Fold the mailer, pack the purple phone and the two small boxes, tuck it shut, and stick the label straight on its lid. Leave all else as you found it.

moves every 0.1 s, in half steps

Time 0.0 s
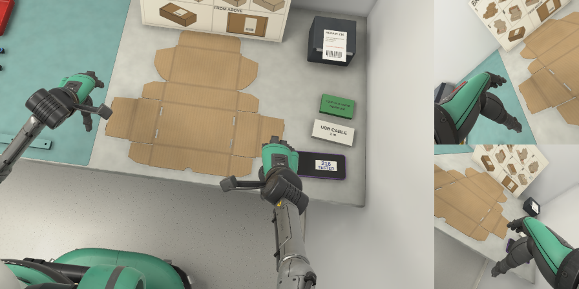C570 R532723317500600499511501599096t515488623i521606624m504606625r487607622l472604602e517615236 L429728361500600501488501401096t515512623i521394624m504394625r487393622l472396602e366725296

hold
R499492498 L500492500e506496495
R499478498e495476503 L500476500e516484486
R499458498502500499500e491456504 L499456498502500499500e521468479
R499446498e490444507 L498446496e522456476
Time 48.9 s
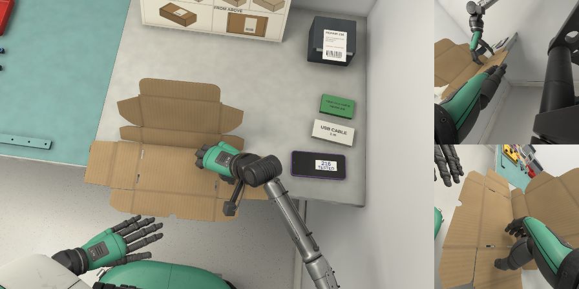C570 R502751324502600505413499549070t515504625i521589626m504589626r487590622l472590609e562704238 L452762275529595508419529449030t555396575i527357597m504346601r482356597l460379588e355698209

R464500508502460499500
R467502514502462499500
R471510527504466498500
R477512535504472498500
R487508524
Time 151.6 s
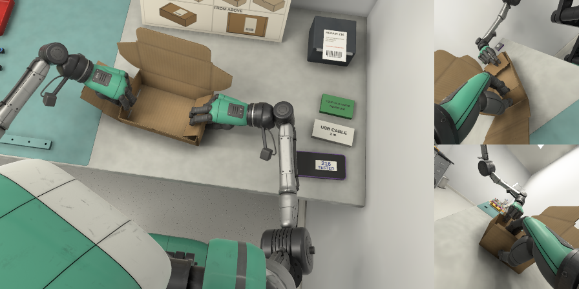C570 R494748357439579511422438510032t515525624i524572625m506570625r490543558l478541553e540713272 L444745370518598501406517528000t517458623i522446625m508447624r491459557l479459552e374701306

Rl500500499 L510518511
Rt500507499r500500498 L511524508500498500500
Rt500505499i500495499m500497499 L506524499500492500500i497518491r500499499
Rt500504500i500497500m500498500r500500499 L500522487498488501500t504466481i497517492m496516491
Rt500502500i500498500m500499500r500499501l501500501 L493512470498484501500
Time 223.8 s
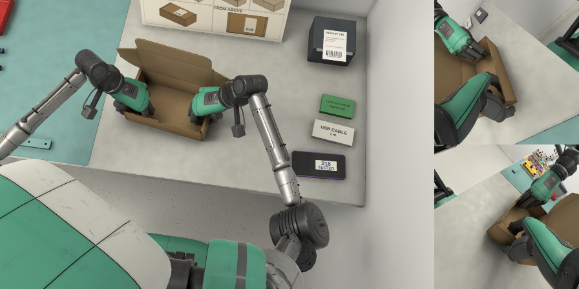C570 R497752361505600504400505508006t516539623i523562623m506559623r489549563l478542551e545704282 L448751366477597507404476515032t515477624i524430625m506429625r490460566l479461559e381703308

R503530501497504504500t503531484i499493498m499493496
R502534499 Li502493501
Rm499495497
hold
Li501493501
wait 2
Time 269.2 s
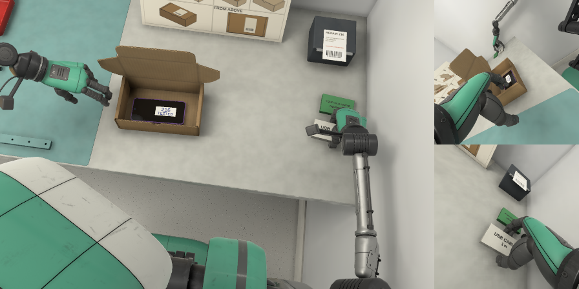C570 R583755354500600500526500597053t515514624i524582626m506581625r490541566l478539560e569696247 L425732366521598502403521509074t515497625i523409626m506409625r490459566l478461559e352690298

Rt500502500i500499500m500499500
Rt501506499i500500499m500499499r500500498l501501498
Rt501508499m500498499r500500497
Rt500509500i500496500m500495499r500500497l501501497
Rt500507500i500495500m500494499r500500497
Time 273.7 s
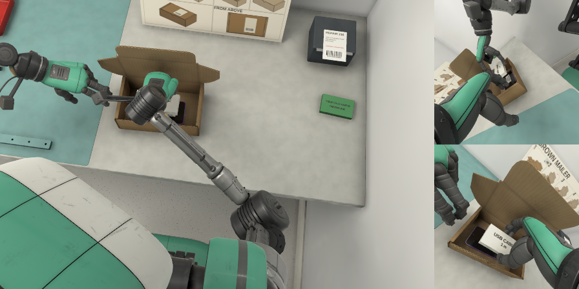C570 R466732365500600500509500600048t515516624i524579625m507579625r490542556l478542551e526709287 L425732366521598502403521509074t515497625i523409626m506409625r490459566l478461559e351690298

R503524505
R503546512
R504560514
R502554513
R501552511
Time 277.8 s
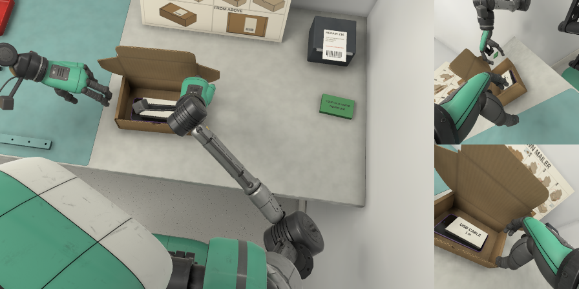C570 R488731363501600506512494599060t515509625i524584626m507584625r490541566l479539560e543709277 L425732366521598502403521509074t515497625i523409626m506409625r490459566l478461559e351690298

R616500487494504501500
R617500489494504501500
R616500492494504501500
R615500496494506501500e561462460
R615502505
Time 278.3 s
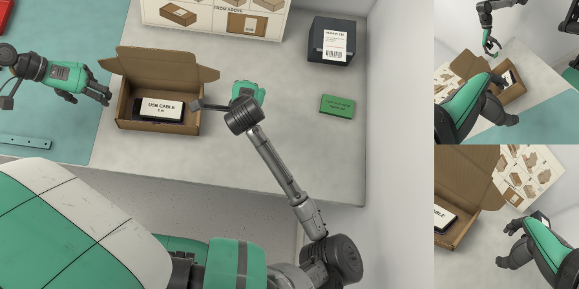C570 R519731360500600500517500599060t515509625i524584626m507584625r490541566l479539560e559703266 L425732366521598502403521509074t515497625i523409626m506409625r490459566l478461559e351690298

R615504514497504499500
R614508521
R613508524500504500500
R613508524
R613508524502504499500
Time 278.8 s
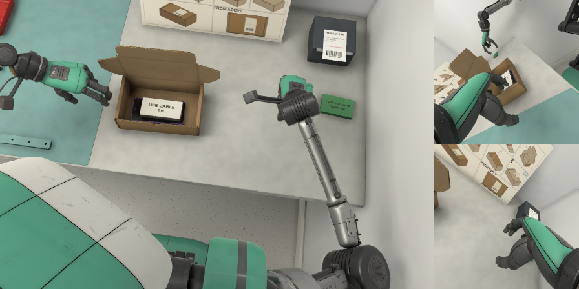C570 R545733365500600500519500598060t515509625i524584626m507584625r490541566l479539560e568695260 L425732366521598502403521509074t515497625i523409626m506409625r490459566l478461559e351690298

R613508524502504499500
R612508527500504500500
R614508526500504500500
R613508524502504499500
R613508524502504499500
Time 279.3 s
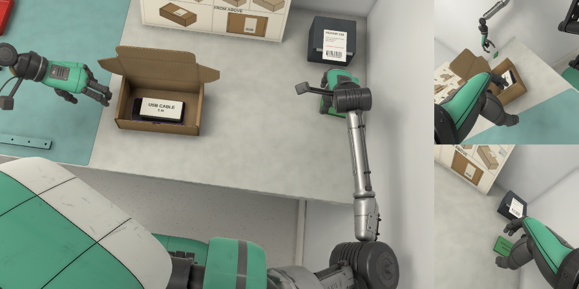C570 R577736371500600500522500598060t515509625i524584626m507584625r490541566l479539560e570691262 L425732366521598502403521509074t515497625i523409626m506409625r490459566l478461559e351689298

R606508523
R569504514
R527502505499502498500
hold
hold
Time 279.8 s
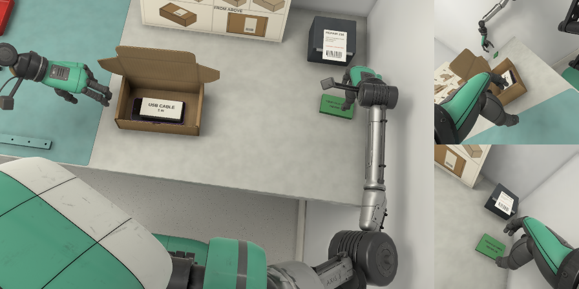C570 R588737374500600499523501597060t515509625i524584626m507584625r490541566l479539560e570689267 L425732366521598502403521509074t515497625i523409626m506409625r490459566l478461559e351689298

R497500499502500499500
hold
hold
R500516500t500494500i500506500m500506500
R499532503i500507500m500507500
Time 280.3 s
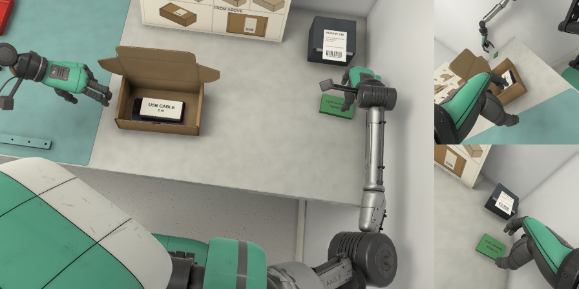C570 R588739374500600500523500597066t515506625i524588626m507587625r490541566l479539560e569690267 L425732366521598502403521509074t515497625i523409626m506409625r490459566l478461559e351689298

R498544501
R499542503
R498544501
R499542503
R498536501
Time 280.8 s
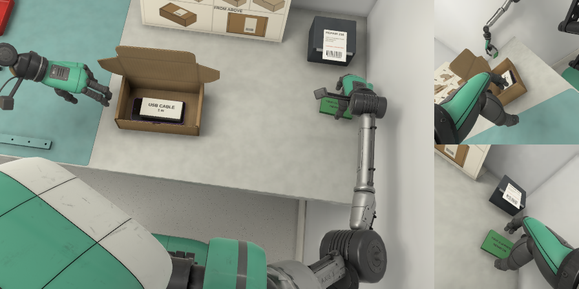C570 R588750375500600500523500597072t515503625i524591626m507591625r490541566l479539560e567693268 L425732366521598502403521509074t515497625i523409626m506409625r490459566l478461559e351689298

R500528500
R500522500
R500520500
R500512500
hold
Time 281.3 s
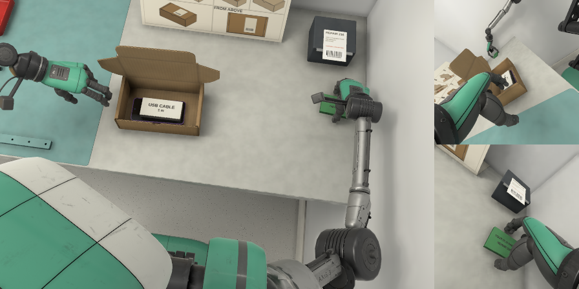C570 R588755375500600500523500597072t515503625i524591626m507591625r490541566l479539560e565694269 L425732366521598502403521509074t515497625i523409626m506409625r490459566l478461559e351689298

hold
R500500500
hold
Rt500505500i500496500m500494500
Rt500510500i500490500m500489500
Rt500511500i500489500m500488500
Rt500510500i500490500m500495500
Rt500498500i500495500m499500500
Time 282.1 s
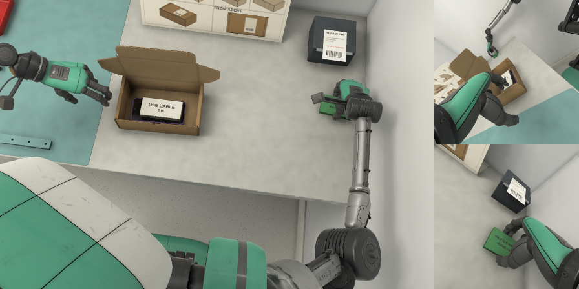C570 R588755375500600500523500597053t515512625i524581626m507580625r490541566l479539560e565695269 L425732366521598502403521509074t515497625i523409626m506409625r490459566l478461559e351689298

Rt500501500i499500500m500498500
Rt501507499i499498499m500496499r500500498l500501498
Rt501510499m500496499r500500497l501500497
Rt501510499i500496499m500495499l501501497
Ri500495500r500500497l501501497
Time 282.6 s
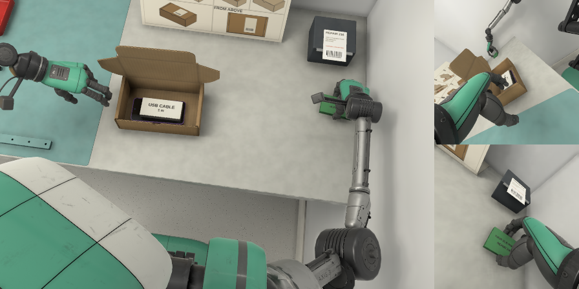C570 R588755375500600500523500597052t515513624i524580625m506580625r490541563l479539557e565695269 L425732366521598502403521509074t515497625i523409626m506409625r490459566l478461559e351689298

Rm500494499r500500497
Rl500500498
Rr499500497l500500498
R500498500
R500488500r500501497l500501498
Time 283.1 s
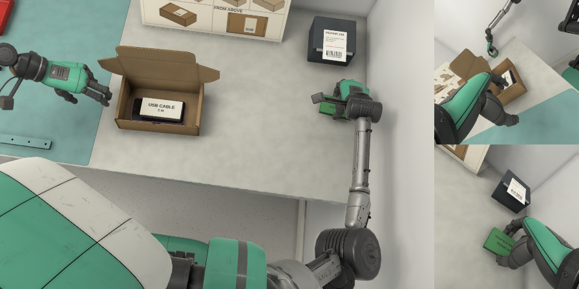C570 R588755375500600500523500597051t515513624i524579625m506579625r490541559l479540554e565695269 L425732366521598502403521509074t515497625i523409626m506409625r490459566l478461559e351689298

R500478500
R500472500
R499472498t500509499r499501499l500501499
hold
R500492500
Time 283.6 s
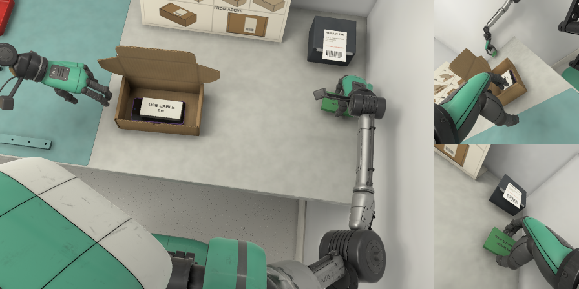C570 R588749375500600500523500597051t515513624i524579625m506579625r490542557l478542552e566693268 L425732366521598502403521509074t515497625i523409626m506409625r490459566l478461559e351689298

Rr500501499l500500499
hold
hold
R488458494
R470424488
R440424482500498500500
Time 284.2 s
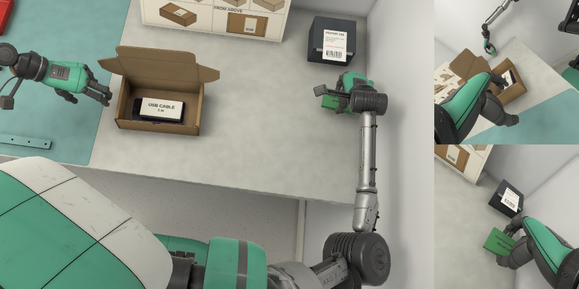C570 R585742374500600501524499597051t515513624i524579625m506579625r490543556l478542551e568692266 L425732366521598502403521509074t515497625i523409626m506409625r490459566l478461559e351689298

R412460478498496501500e515494471
R396480476
R392488478498496501500
R390492479
R392492478500496500500
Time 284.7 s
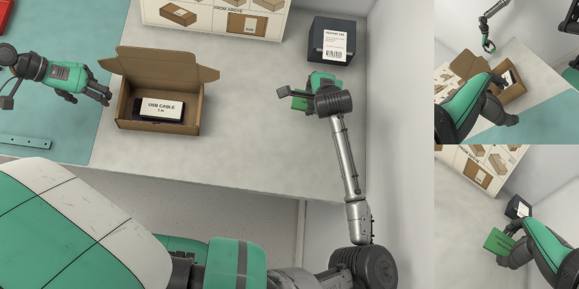C570 R561735368500600500521500598051t515513624i524579625m506579625r490543556l478542551e570692261 L425732366521598502403521509074t515497625i523409626m506409625r490459566l478461559e351690298

R391492476500496500500
R391492476
R392492478498496501500
R393490480
R393490480500496500500
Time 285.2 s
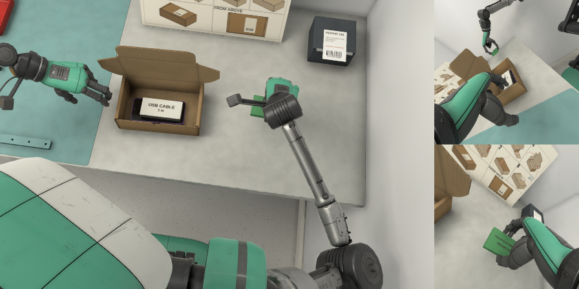C570 R534733363500600500518500598051t515513624i524579625m506579625r490543556l478542551e565698262 L425732366521598502403521509074t515497625i523409626m506409625r490459566l478461559e351690298

R393492480
R390496488500496500500
R391498499498496501500
R391500508498496501500
R392500509498496501500
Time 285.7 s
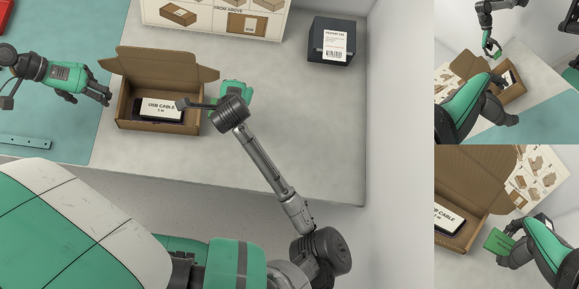C570 R507732361500600500515500599051t515513624i524579625m506579625r490543556l478542551e553706270 L425732366521598502403521509074t515497625i523409626m506409625r490459566l478461559e351690298

R390500510500494500500e439516549
R390500510e436512548
R392500511501496502500e431510546
R392500511501496502500e428508543
R392500511500496500500e425504542
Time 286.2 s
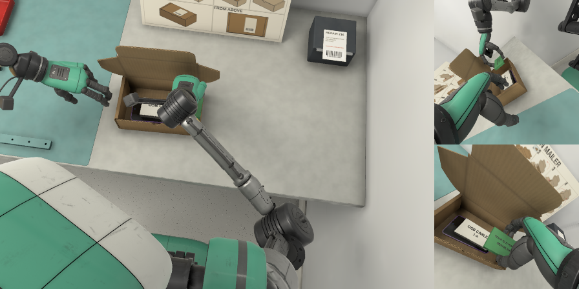C570 R480732364500600500511500599051t515513624i524579625m506579625r490543556l478542551e536709282 L425732366521598502403521509074t515497625i523409626m506409625r490459566l478461559e351690298

R396500509500496500500e428500539
R432500506
hold
R500500500
hold
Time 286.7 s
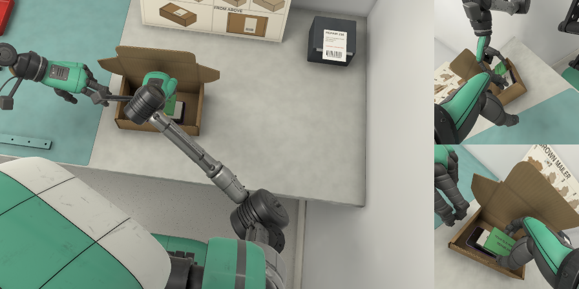C570 R465732365500600500510500600051t515513624i524579625m506579625r490543556l478542551e526709288 L425732366521598502403521509074t515497625i523409626m506409625r490459566l478461559e351690298

hold
hold
R502518504
R504536509
R505546511
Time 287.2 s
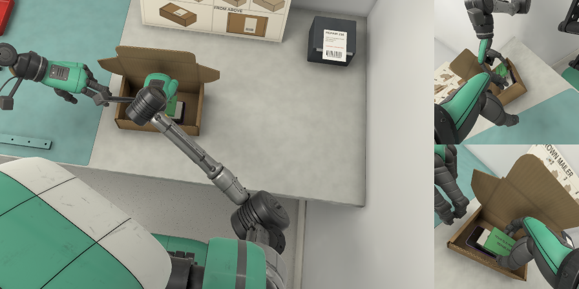C570 R466735366500600500510500600051t515513624i524579625m506579625r490543556l478542551e526710287 L425732366521598502403521509074t515497625i523409626m506409625r490459566l478461559e351690298

R503542512
R502540510
R501538511
R501530506
R502520504
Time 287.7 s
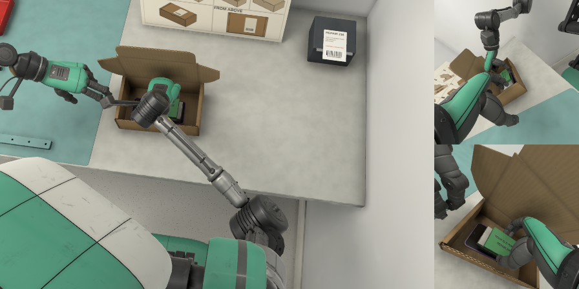C570 R466745369500600500510500600051t515513624i524579625m506579625r490543556l478542551e526711286 L425732366521598502403521509074t515497625i523409626m506409625r490459566l478461559e351690298

R501514502
R501514502
R500510500
Rt499509500
hold
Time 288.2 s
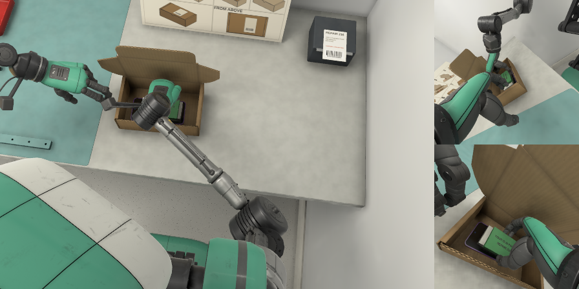C570 R466747369500600500510500600051t514512624i524579625m506579625r490543556l478542551e525711285 L425732366521598502403521509074t515497625i523409626m506409625r490459566l478461559e351690298

hold
Rt500505500i500498500m500498500
Rt500500499i500501500m500500501
Rt500499500m500501500
Rt500499500i500502500m500502500
Rt500498500i500502500m500502499
Rt500497500i500503500m500503500
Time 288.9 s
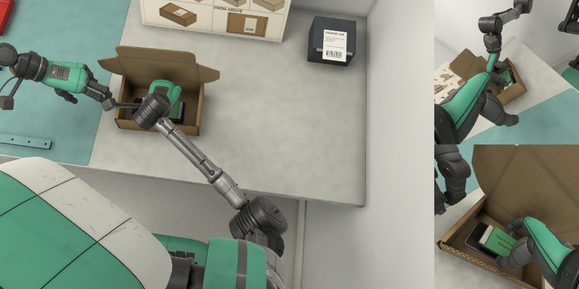C570 R466748369500600500510500600056t514510624i524581625m506581625r490543556l478542551e525711285 L425732366521598502403521509074t515497625i523409626m506409625r490459566l478461559e351690298

Rt500497500i500505500m500504500r500500503l500499503
Rm500504500r500499504
Rt501499500r500497505l501498506
Rr500498505l501499503
Rr500500504l500500503
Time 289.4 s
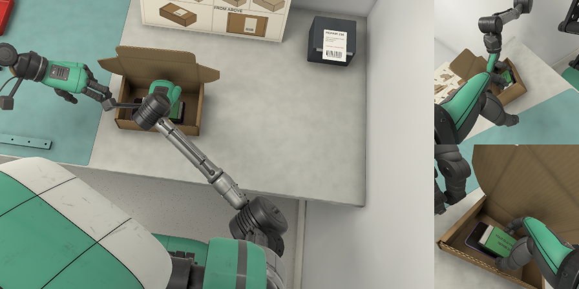C570 R466748369500600500510500600063t515507624i524586625m507586625r490540562l478540556e525711285 L425732366521598502403521509074t515497625i523409626m506409625r490459566l478461559e351690298

Rr500501503l500500502
Rr500500502
Rr500500502l501500501
Rr500499501l501500501
R500496500 Lt500498500i500501500m500503500
R497476499504500500500l500499501 Lt500492500i500507500m500508500
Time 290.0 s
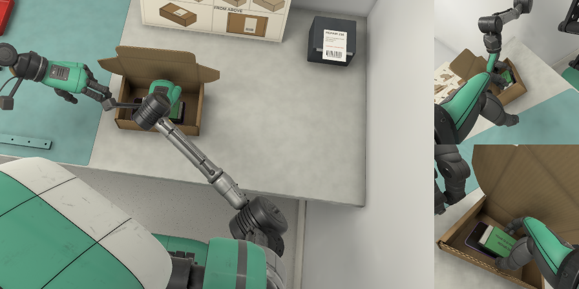C570 R466748369500600500510500600064t515507624i524586625m507586625r490540566l479540559e525711285 L425732366521598502403521509071t515496625i523409626m506411625r490459566l478461559e351690298

R496452495509500500500 Lt500489500i500510500m500512500
R497430484517500499500e517496499 Lt500489500i500510500m500512500
R497416470523500498500e525498492 L502500499t500490500i500511500m500512500
R498412454527500505500e534504477 L508502498t500491500i500512500m500511500
R501416442527500514500e537510462 L517504499t500491500i500507500m500505500
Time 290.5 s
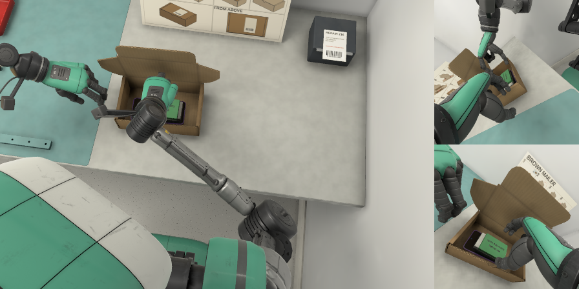C570 R465729363498598518510482598064t515507624i524586625m506586625r490540566l478539560e530711283 L425733366521598502403521509036t515480625i523428626m506430625r490459566l478461559e352690298

R506420442527500520500e540512454 L523504498t500497500i500506500m500504500
R506426451529500524500e540508454 L523504498t500496500
R502432477530496521500 L523504498t501494499i500505499m500504499
R499434503531490519500 L522502500t500498500i500501500m500501500
R497436521531486519500 L522504500498500501500m500499500
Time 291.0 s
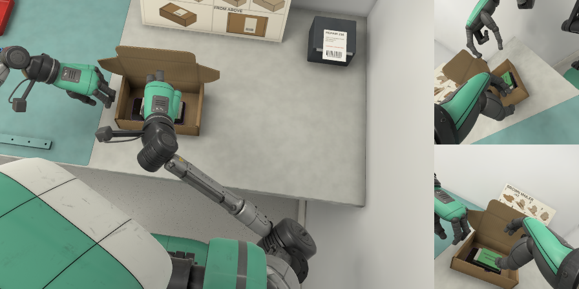C570 R465710357480589542511460591064t515507624i524586625m506586625r490540566l478539560e539712274 L431734365521598502403521509026t515474624i523433626m506433625r490459566l478461559e354691299

R498438528531484519500 L521504499
R498438529532484516500 L523504498
R499438531532484516500 L523504498
R498438534532484516500e524486500 L523504498
R499444540532484516500e520486504 L521504499
